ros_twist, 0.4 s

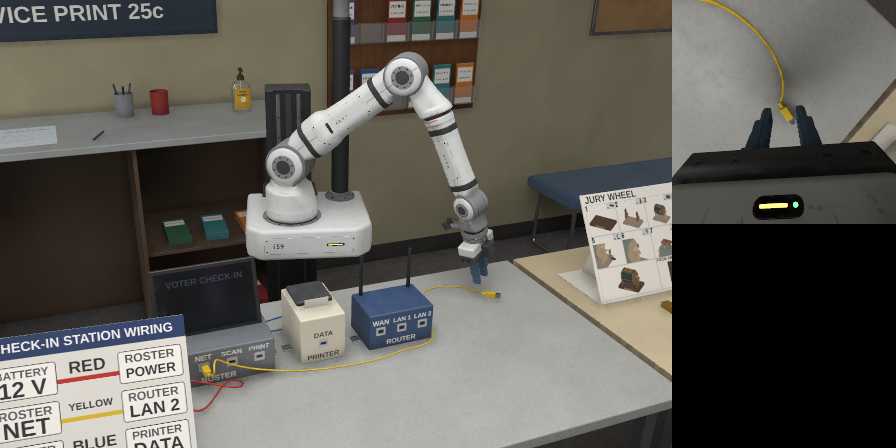R 237 506 62, -7 22 -97, -70 69 21, 30. Base. Camera 1823 -50 920, -91 9 -40, 10 100 1

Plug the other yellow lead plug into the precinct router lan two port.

twist: {linear: {x: -0.002, y: -0.001, z: -0.023}, angular: {x: 0.00, y: 0.00, z: -0.06}}
gripper: {position: 0.019}
cmd_vel: {linear: {x: 0.000, y: 0.000}, angular: {z: 0.000}}
